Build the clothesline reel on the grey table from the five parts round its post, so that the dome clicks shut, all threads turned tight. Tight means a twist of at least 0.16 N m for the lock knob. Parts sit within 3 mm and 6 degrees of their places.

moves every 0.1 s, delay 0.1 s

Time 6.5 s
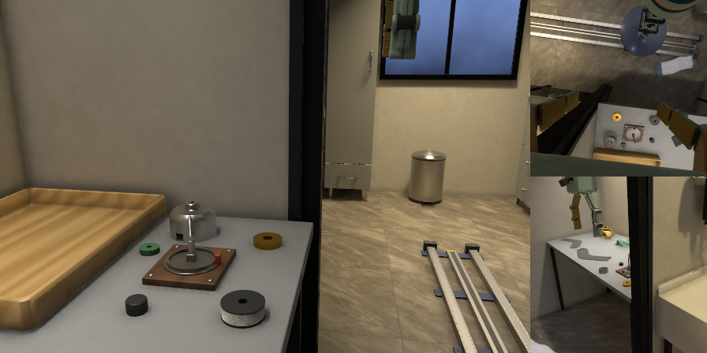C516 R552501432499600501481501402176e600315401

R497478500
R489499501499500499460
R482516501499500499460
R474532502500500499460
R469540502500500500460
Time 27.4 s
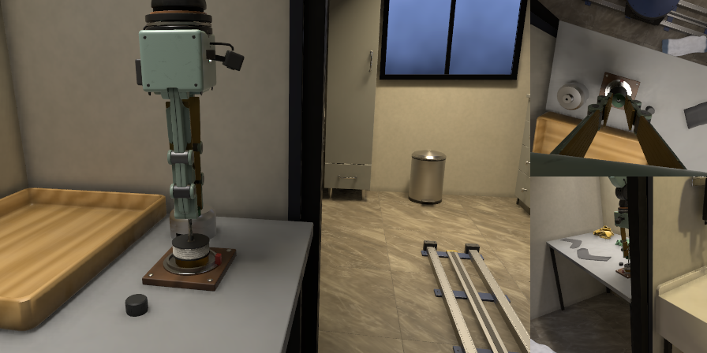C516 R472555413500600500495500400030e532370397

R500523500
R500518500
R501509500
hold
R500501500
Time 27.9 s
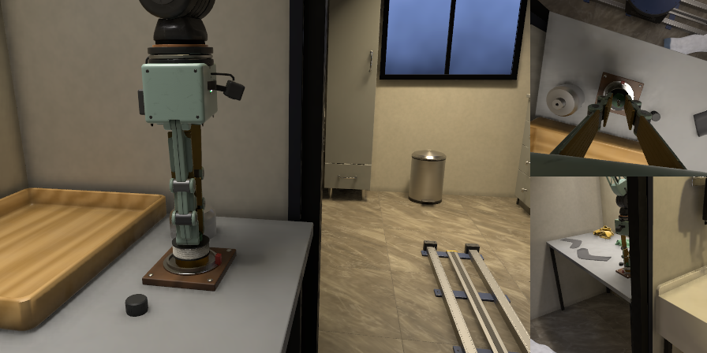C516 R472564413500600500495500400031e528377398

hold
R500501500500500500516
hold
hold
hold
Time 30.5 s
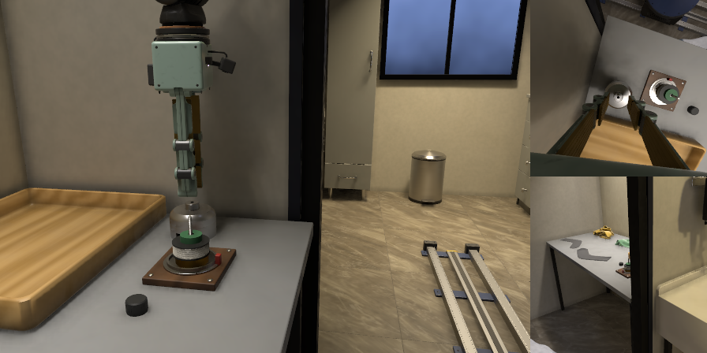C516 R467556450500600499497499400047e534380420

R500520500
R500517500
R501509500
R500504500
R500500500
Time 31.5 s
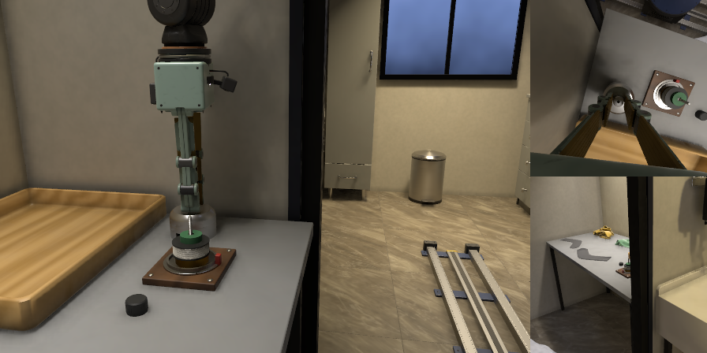C516 R467564450500600500497500400025e531385421

hold
hold
hold
R500489499500484500500
R500477498500469500500
R501463492500462500500
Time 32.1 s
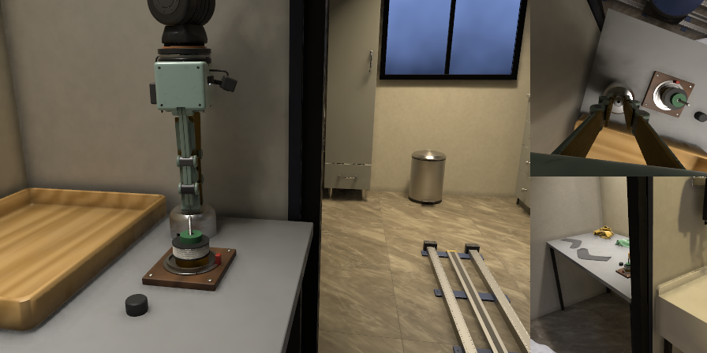C516 R467563450500600500505500400025e532384421

R502457485500461500500
R503455477500461499500
R504457471500461499500
R505463465500462498500
R506468460500462498500
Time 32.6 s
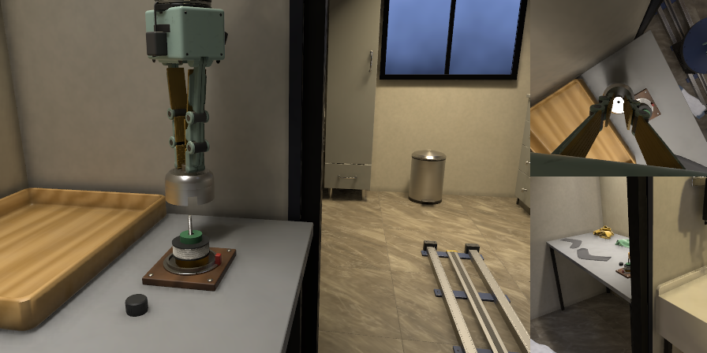C516 R468544442499600500564501423025e539367412

R506475455499462498500
R506483454499461499500
R506498459499461499500
R505512467499463499500
R502527480498470499500
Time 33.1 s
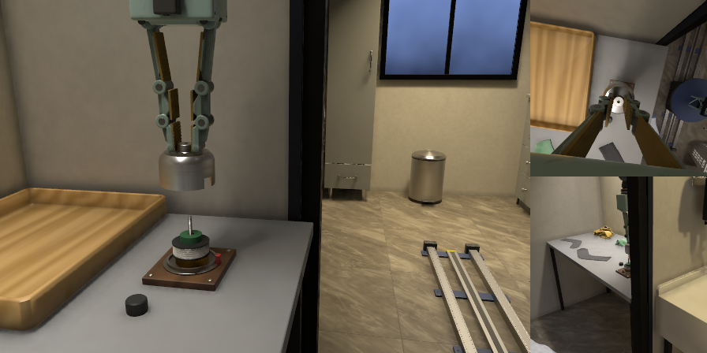C516 R471531419499600502600501491025e543355397

R501533491498478499500
R500534498499488500500
R500532500
R500526500
R500521500
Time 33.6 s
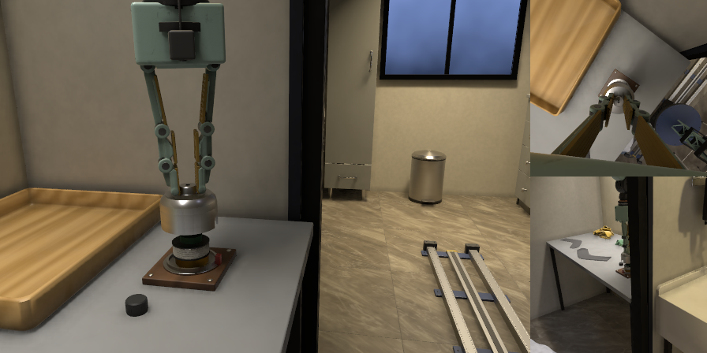C516 R472547413501600500597499525025e535365396

R501512500
hold
hold
hold
R500504500
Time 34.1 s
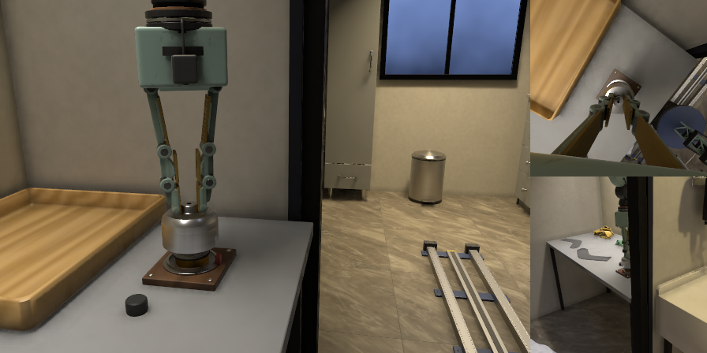C516 R472553413500600500597500525025e533368397

R500509500
R500513500
R500513500
R500513500
R500513500
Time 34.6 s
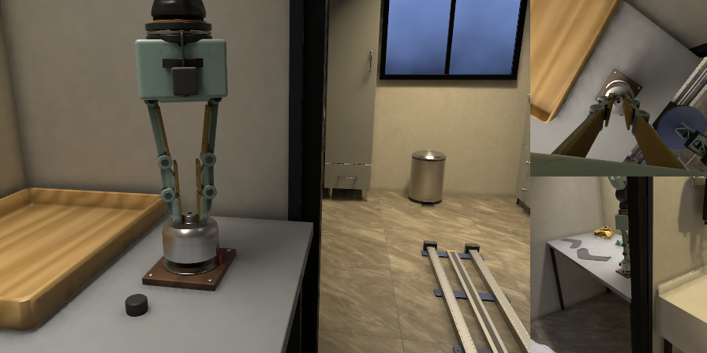C516 R472557413500600500597500525025e531372397

R500508500
hold
hold
hold
R500505500
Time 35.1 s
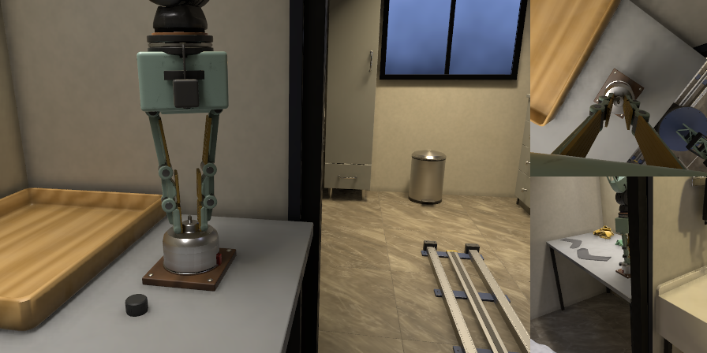C516 R472560413500600500597500525025e530374398

R500508500
R500512500
R500514500
R500514500
R500513500
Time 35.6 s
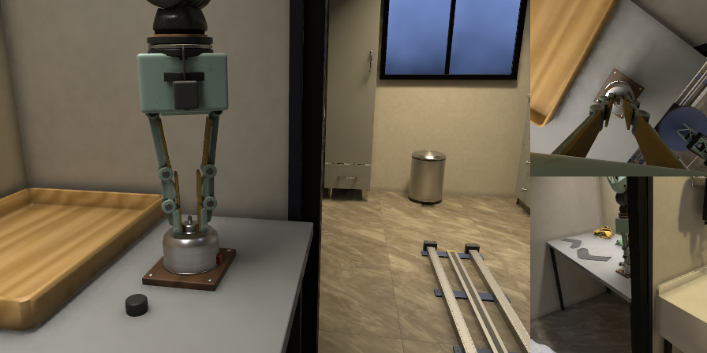C516 R472561414500600500597500525025e529375398

R500509500
R500504500
R500500500
R500497500
hold
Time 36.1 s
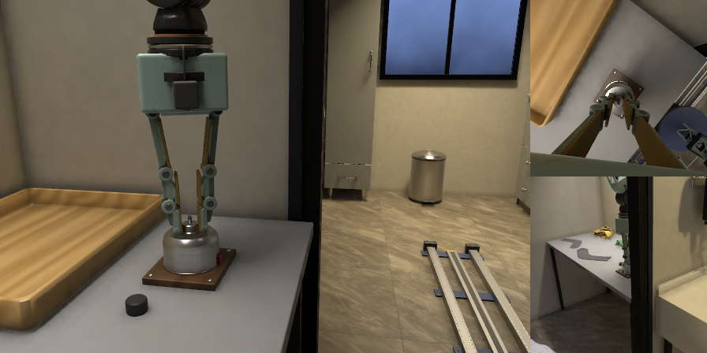C516 R472561414500600500597500525025e529374398

hold
R500497500500500500514
hold
hold
hold
hold
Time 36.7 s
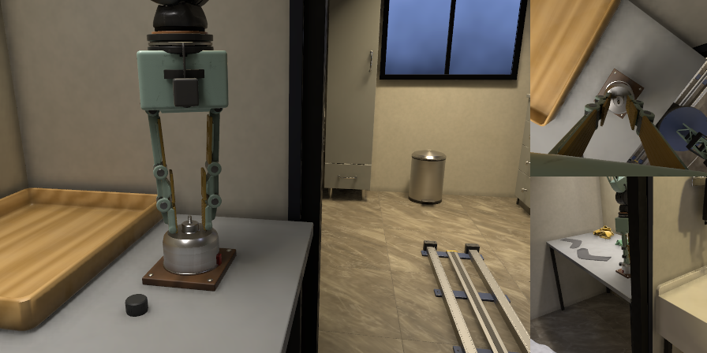C516 R472560414500600500597500525039e530374398

hold
R500494500500499500511
R500484499500497500500
R498476495500495500500
R495474488500492500500
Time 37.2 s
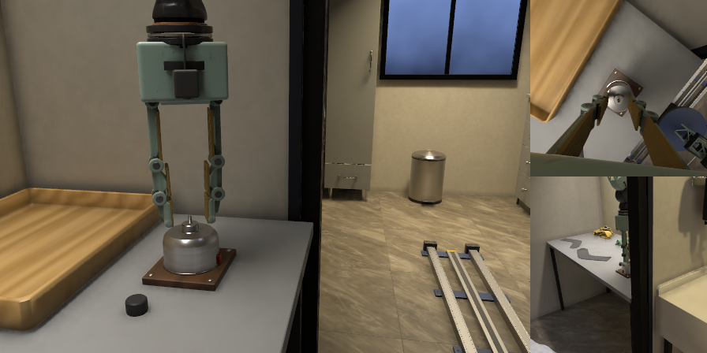C516 R472556413500600500596500527050e531372397

R489484478500490499500
R485497467500489499500
R483513461500489499500
R482523460500490500500
R483527462499490500500
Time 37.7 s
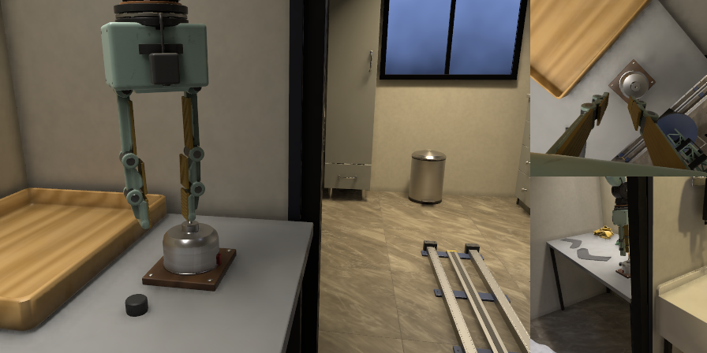C516 R465553399501600501590499544050e530369388

R484531465499489501500
R487529471499489501500
R492523480499489501500
R495514489499492501500
R498507496
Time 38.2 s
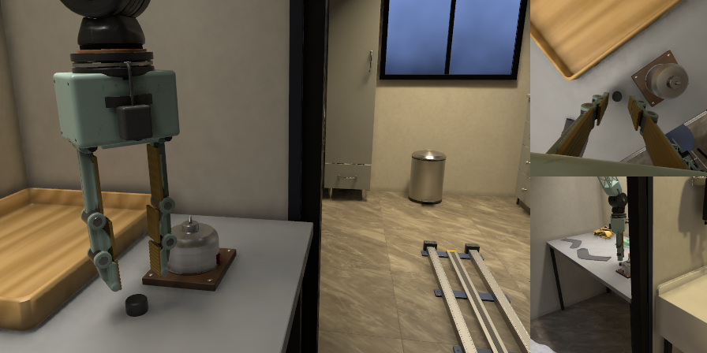C516 R459567384502600501579498561050e521382377

hold
hold
hold
hold
R500509500
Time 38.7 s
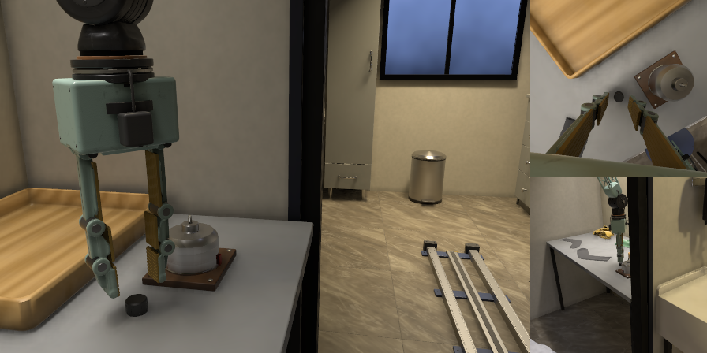C516 R458568383500600500579500562050e520383377

R500517500
R500522500
R501518500
R500510500
R500504500
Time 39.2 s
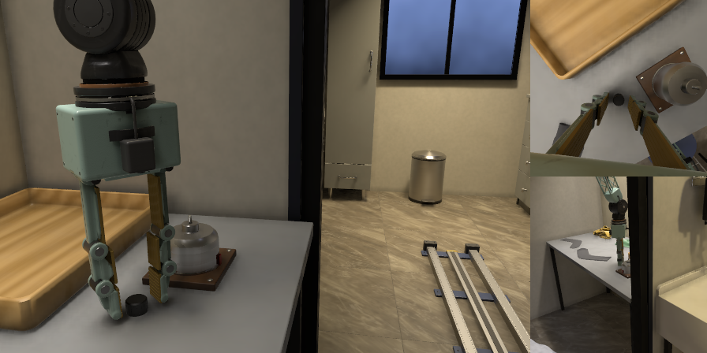C516 R458576383501600500579499562050e517389377

hold
R500500500500500501467
hold
hold
hold
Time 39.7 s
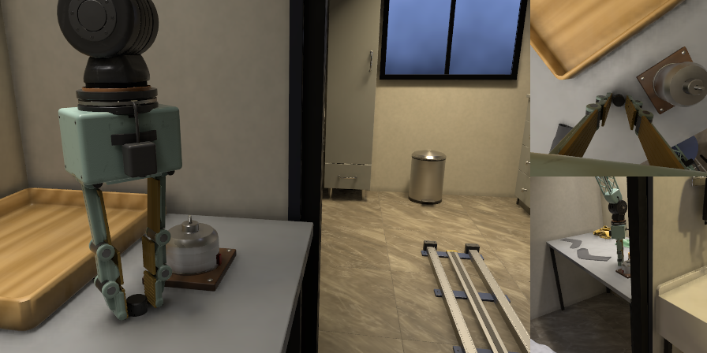C516 R458576383500600500579500562029e517389377

hold
hold
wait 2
R501490502500498500500
R502478505500495500500
R507467514500492500500
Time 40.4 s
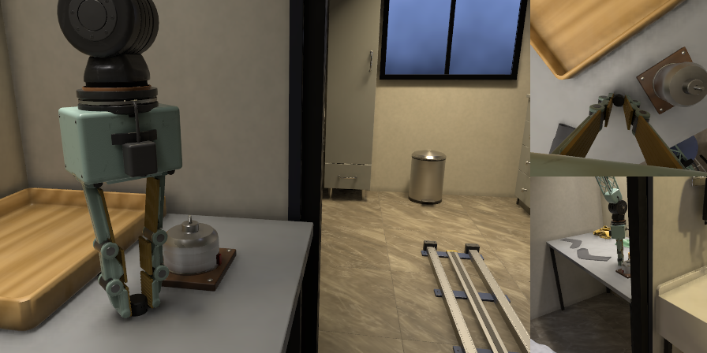C516 R458575384500600500578500562026e518388377

R511464523500490499500
R514464531500488499500
R516466535500488498500
R517470539500488498500
R518474540500488498500
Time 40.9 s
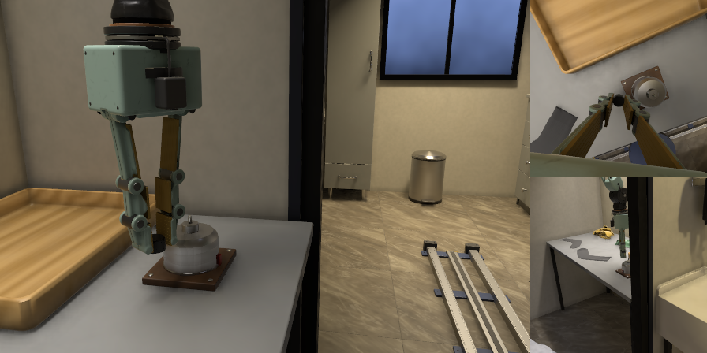C516 R464557396499600500565501576026e527373385

R517482536500488499500
R513491530501489499500
R508503519501491499500
R504510509501494499500
R501509502501497499500
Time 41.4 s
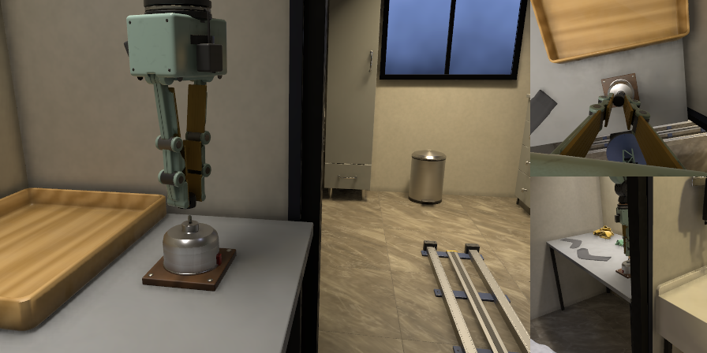C516 R472550412499600499548501588026e534366396

R500504500
hold
hold
R500503500
R500506501
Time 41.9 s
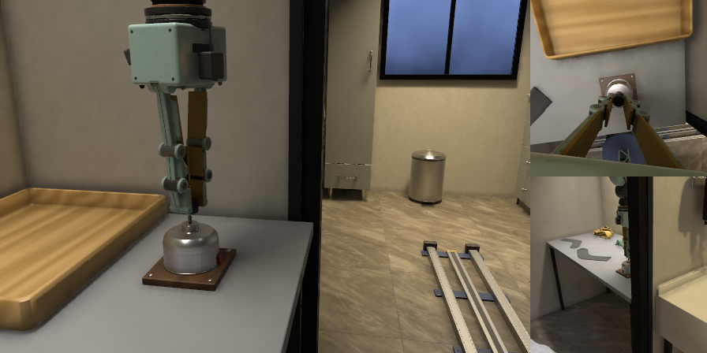C516 R472552413500600500546500589026e533368397

R500508501
R500508500
R500507500
R500507500
hold
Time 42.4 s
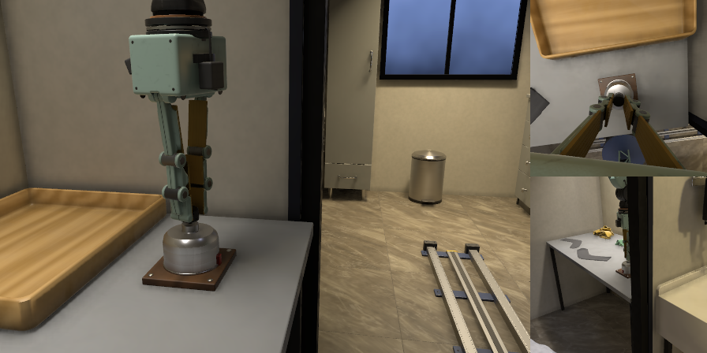C516 R472556413500600500546500589026e532371397

R500504500
hold
hold
R500504500500517500500
R500504500500534500500
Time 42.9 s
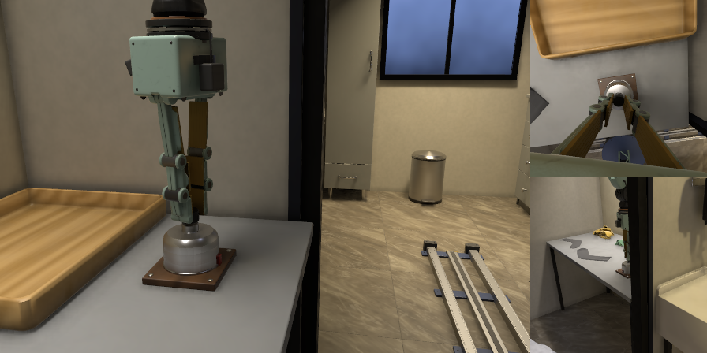C516 R472556413500600500546500589026e532371397

R500504500500542500500
R500504500500542500500
R500504500500542500500
R500504500500543500500
R500504500500543500500
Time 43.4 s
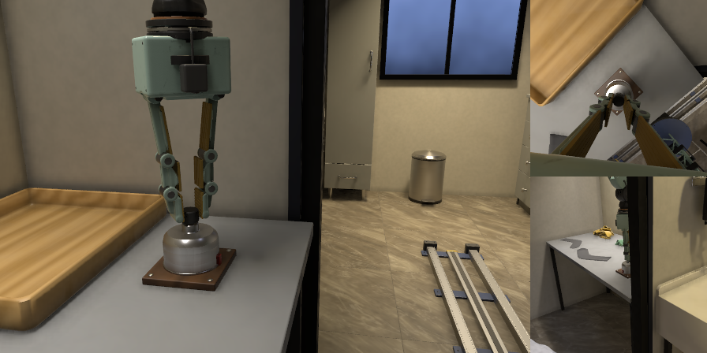C516 R472556413500600500592500539026e532371397

R500504500500543500500
R501504500500542500500
R501504500500542500500
R501504500500543500500
R501504500500543500500
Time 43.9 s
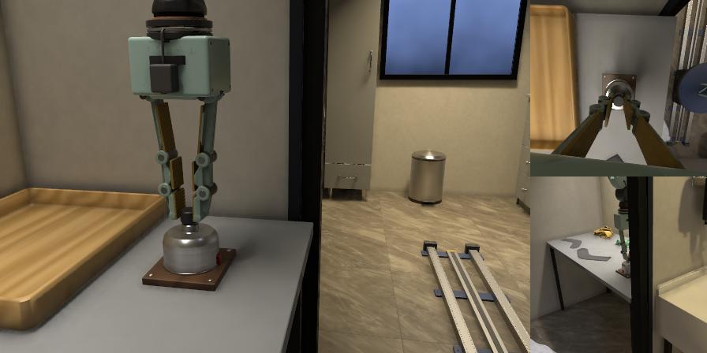C516 R472556413500600500593500464026e532370397

R501504500500543500500
R501504500500542500500
R501504500500542500500
R501504500500543500500
R501504500500543500500
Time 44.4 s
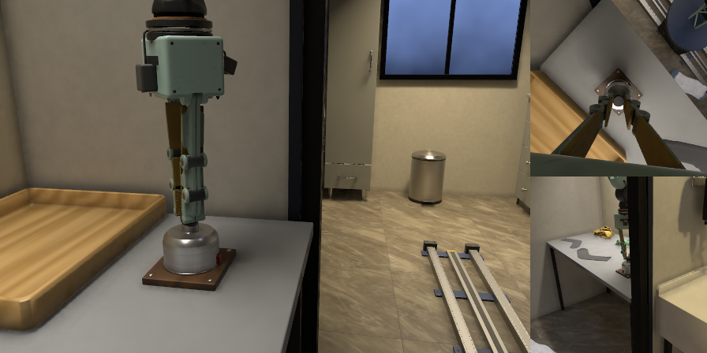C516 R472556413500600500542500409026e532371397

R501504500500543500500
R501504500500543500500
R501504500500542500500
R501504500500542500500
R501504499499543500500
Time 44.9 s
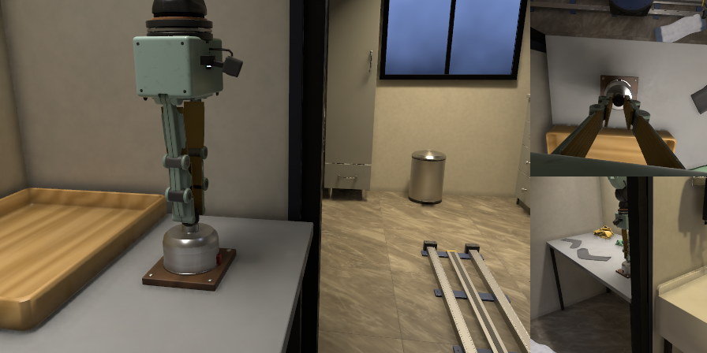C516 R472556413500600500466500406026e532370397

R501504499499543500500
R501504499500542500500
R501504499500542500500
R501504499499543500500
R501504499499543500500
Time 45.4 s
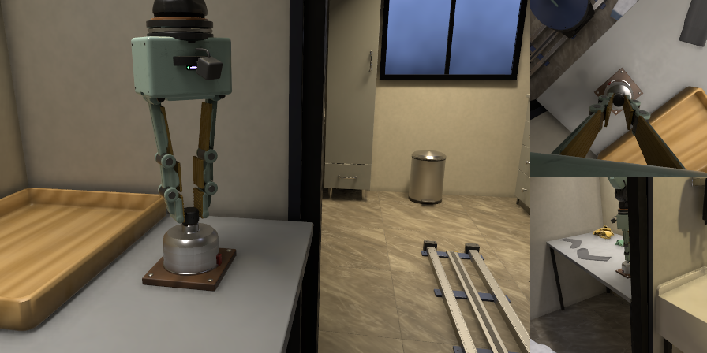C516 R472556413499600501410500456026e532370397

R501503499499543500500
R501503499499542500500
R501503499499542500500
R501503499500542500500
R500503499500542500500
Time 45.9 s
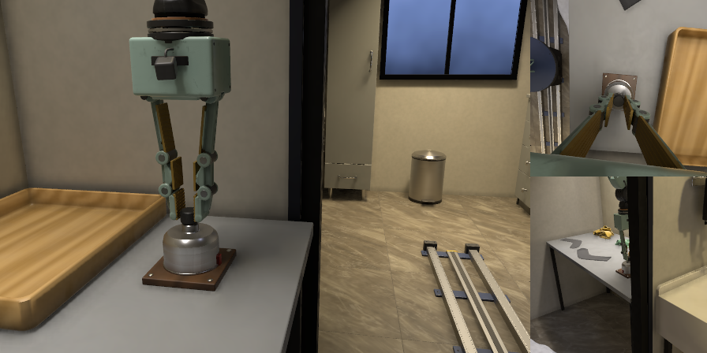C516 R472556414500600500405500531026e532370397

R500503499499543500500
R500503499499543500500
R500503499500543500500
R500503499500542500500
R500503499499542500500
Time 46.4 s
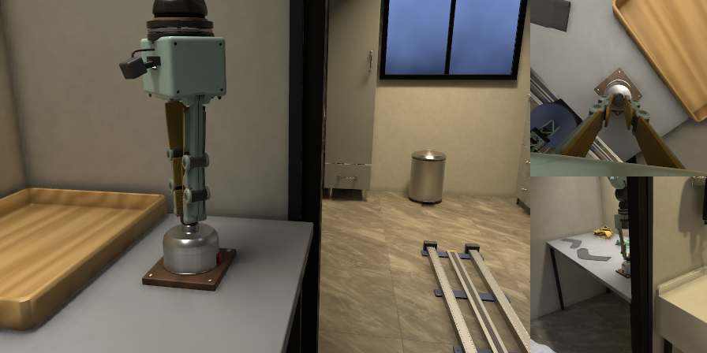C516 R472556413500600500454500589026e532371397

R500503499500540500500
R500503500500526500500
hold
hold
hold
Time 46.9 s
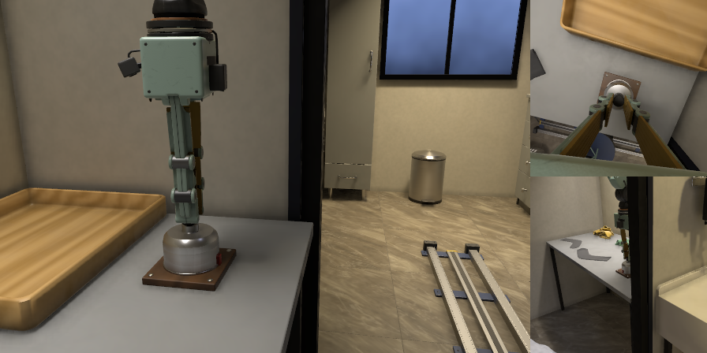C516 R472556413500600500505500600026e532371397

R500503500499500500512
hold
R500503500500500500500
hold
R500500499500491500500
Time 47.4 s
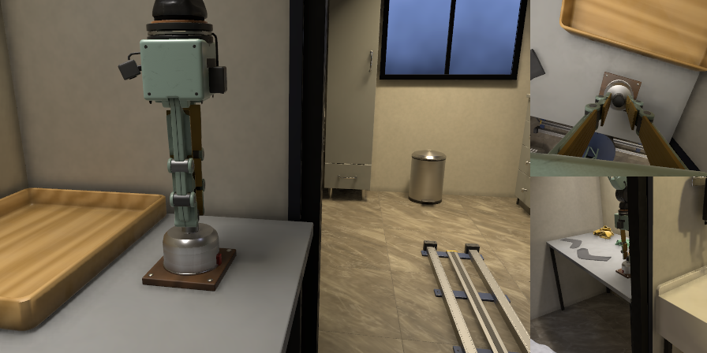C516 R472557413500600500505500600038e531371397

R500500500500474500500
R500500500500462500500
R500500500500458500500
R500500500500458500500
R500500500500458500500
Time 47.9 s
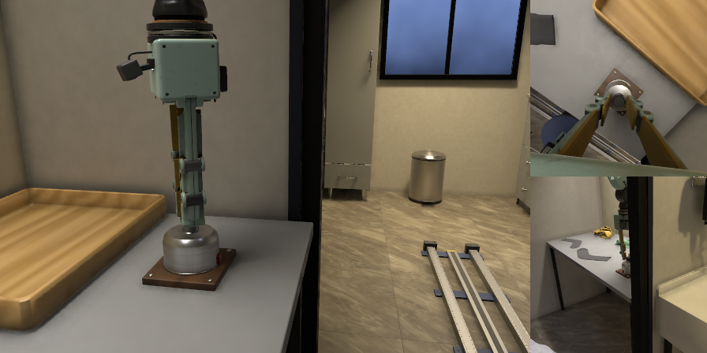C516 R472557413500600500459500591038e531371397

R500500500500459500500
R500500500500459500500
R500500500500458500500
R500500500500458500500
R500500500500458500500
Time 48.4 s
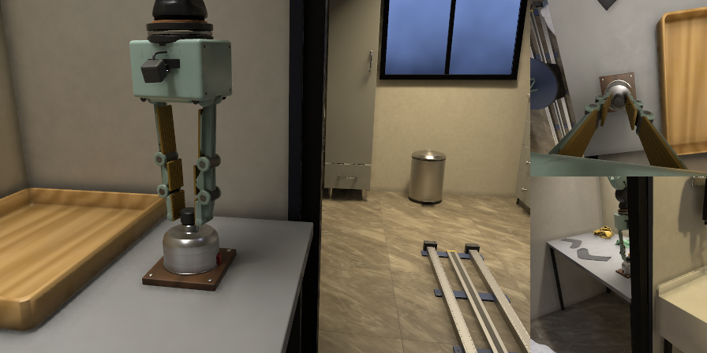C516 R472557413500600500407500537038e531371397

R500500500500458500500
R500500500500459500500
R500500500500459500500
R500500500500458500500
R500500500500458500500
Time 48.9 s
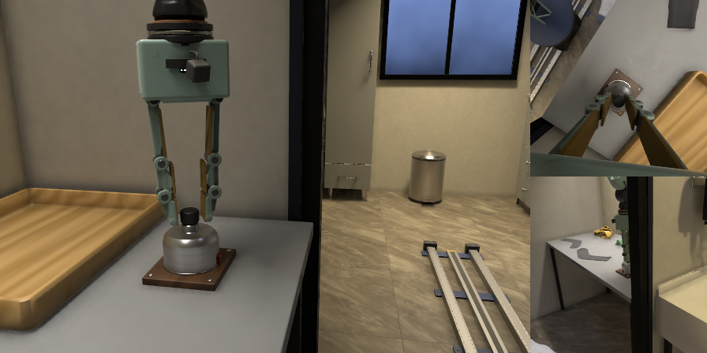C516 R472557413500600500408500462038e531371397

R500501500500458500500
R500500500500459500500
R500500500500459500500
R500500500500458500500
R500500500500458500500
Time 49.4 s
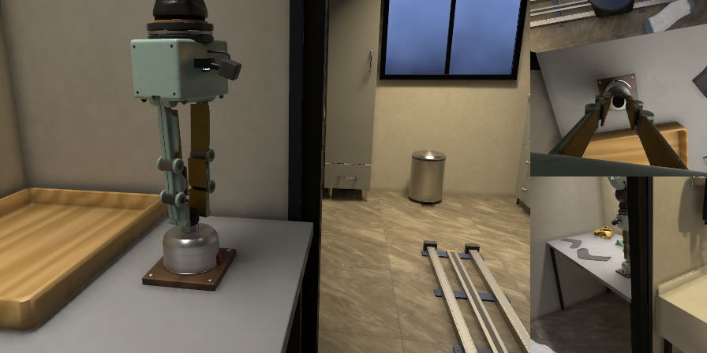C516 R472557413500600500460500408038e531371397

R500500500500458500500
R500500500500458500500
R500500500500458500500
R500500500500458500500
R500500500500459500500
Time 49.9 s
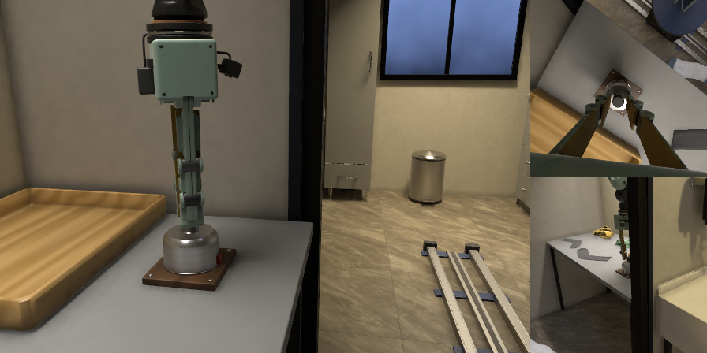C516 R472557413500600500536500407038e531371397

R500501500500459500500
R500500500500458500500
R500500500500458500500
R500500500500458500500
R500500500500458500500
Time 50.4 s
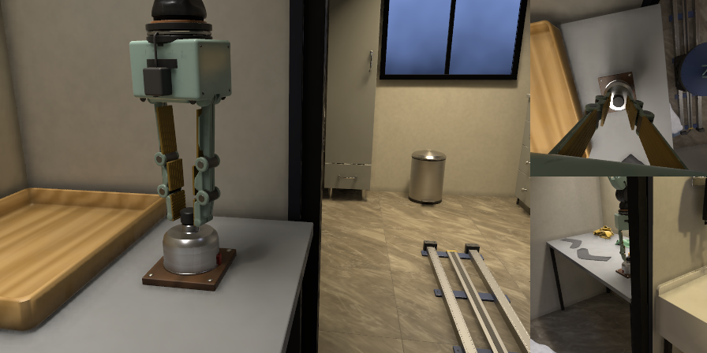C516 R472557413500600500591500458038e531371397

R500500500500458501500
R500500500500458501500
R501500500500459500500
R500500500500459500500
R500500500500458500500
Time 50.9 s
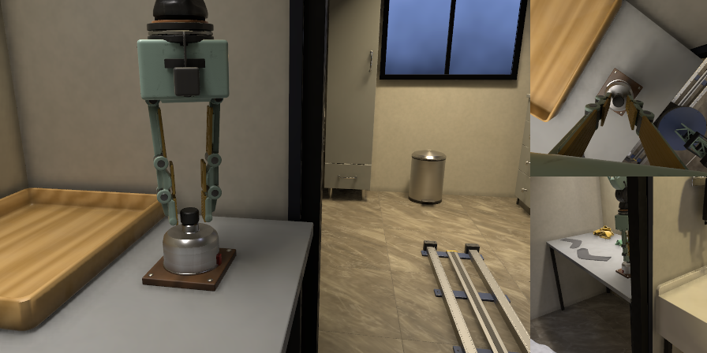C516 R472557413500600500594500533038e531371397

R500499500500458500500
R500500500500458500500
R500500500500467500500
R500500500500484500500
hold
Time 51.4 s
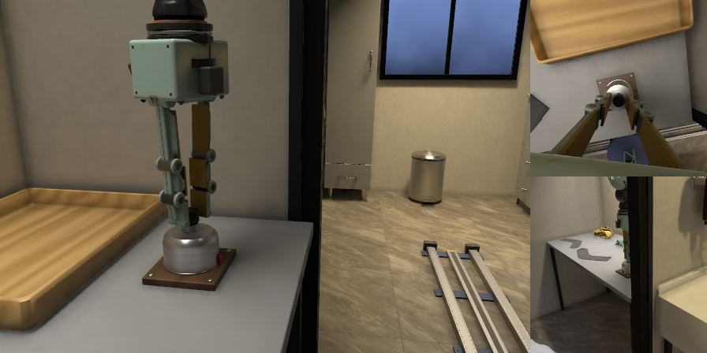C516 R472557413500600500548500588038e531371397

hold
R500500500500501500479
hold
R500500500500500500500
hold
hold
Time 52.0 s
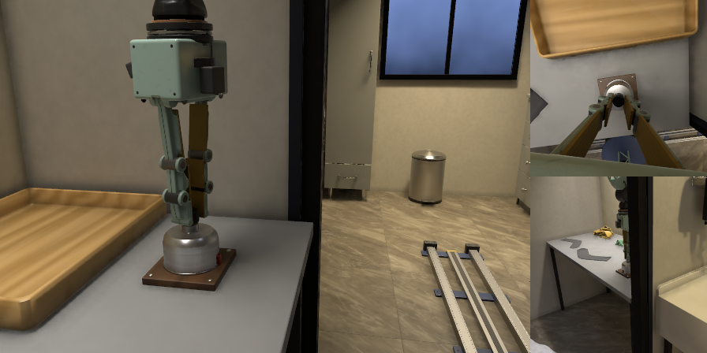C516 R472557413500600500546500589027e531371397

hold
R500500500500509500500
R500500500500525500500
R500500500500538500500
R500500500500542500500
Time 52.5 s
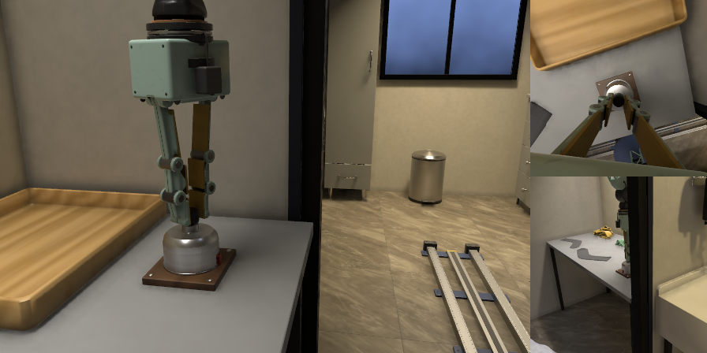C516 R472557413500600500565500576027e531371397

R500500500500542500500
R500500500500542500500
R500500500500542500500
R500500500500542500500
R500500500500541500500
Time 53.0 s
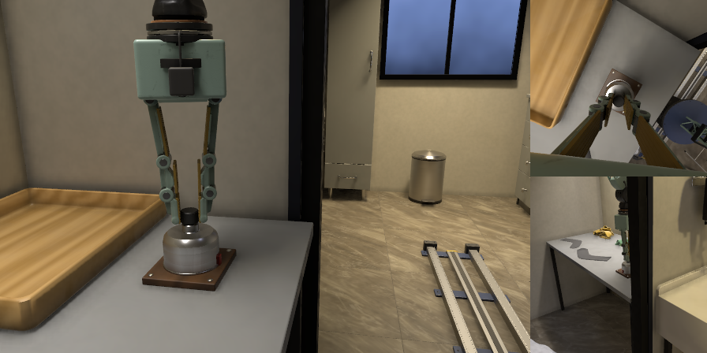C516 R472557413500600500600500508027e531371397

R501500500500542500500
R501500500500542500500
R501500500500542500500
R501500500500542500500
R501500500500542500500
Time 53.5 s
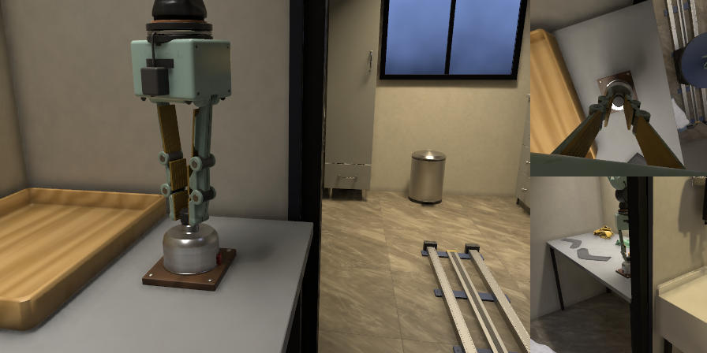C516 R472557413500600500577500437027e531371397

R501500500500542500500
R501500500500542500500
R501500500500542500500
R501500500500541500500
R501500500500541500500
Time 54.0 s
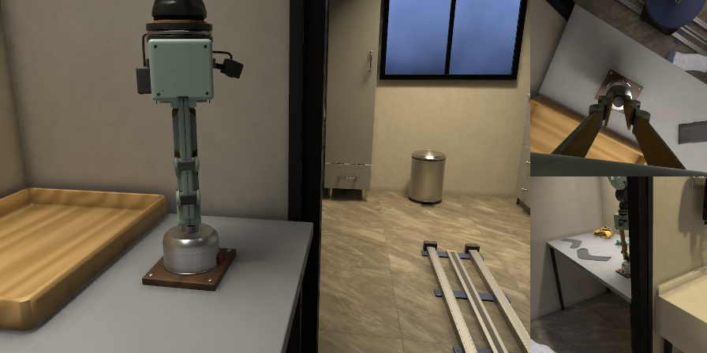C516 R472557413500600500511500401027e531371397

R501500500500542500500
R501500500500542500500
R501500499500542499500
R501500499500542499500
R501500499500542500500
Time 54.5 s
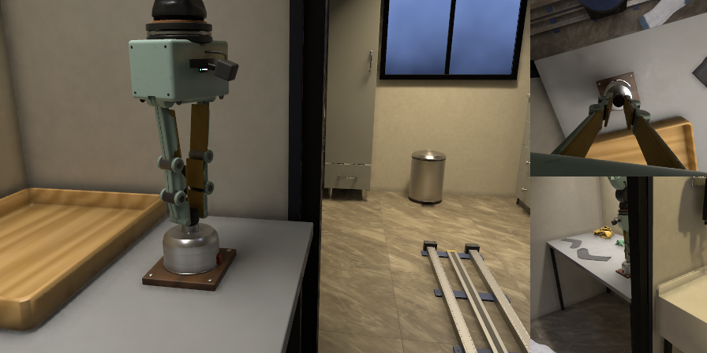C516 R472557413500600500439500421027e531371397

R501500499500542500500
R501500499500542500500
R501500499499542500500
R501500499499542500500
R501500499499541500500
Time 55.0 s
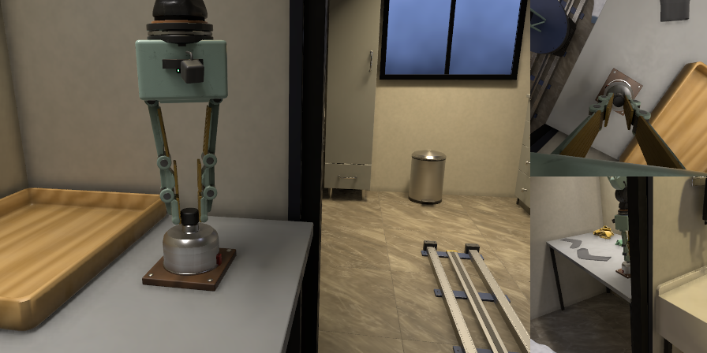C516 R472557414500600500401500486027e531371397

R501500499500542500500
R501500499499542500500
R500500499499542500500
R500500499500542500500
R500500499500541500500
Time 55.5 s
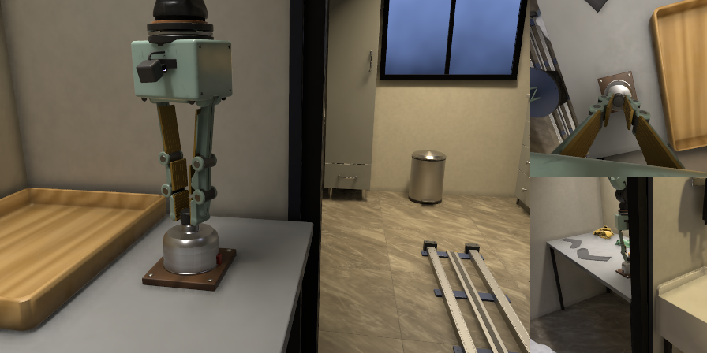C516 R472557414500600500420500559027e531371397

R500500499499541500500
R500500499499542501500
R500500499500542500500
R500500500500542499500
R500499499500532500500
